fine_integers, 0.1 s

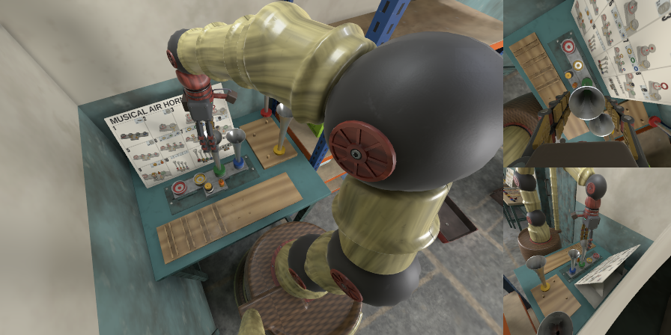R 477 122 254, 0 0 -100, 93 -36 0, 70. Camera 38 167 779, 47 -20 -86, -39 -92 0
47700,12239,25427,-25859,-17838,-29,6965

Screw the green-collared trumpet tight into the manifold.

47677,12284,25370,-29512,-10798,-9,6467
